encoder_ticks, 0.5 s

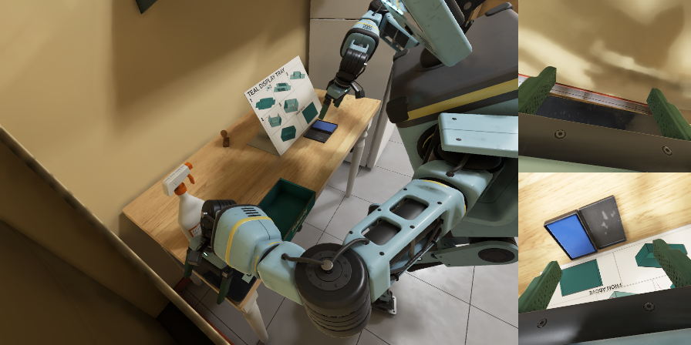R joints 147 50 -110 141 -97 81 -70, 393 -203 148, 30 -7 -95, 32 95 3, 110. L joints 117 64 -102 90 53 -86 -67, 543 557 45, 11 58 -80, 99 -17 2, 110. Torso joints 362. Base. Camera 247 677 658, 37 -62 -69, -90 -41 -12
3716,2611,792,3657,944,2970,1251,110,3376,2781,882,3072,2655,1069,1283,110,362,0,0,2048

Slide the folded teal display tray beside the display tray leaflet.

3647,2439,846,3504,1024,2909,1481,97,3377,2781,882,3073,2655,1068,1283,110,362,0,0,2048
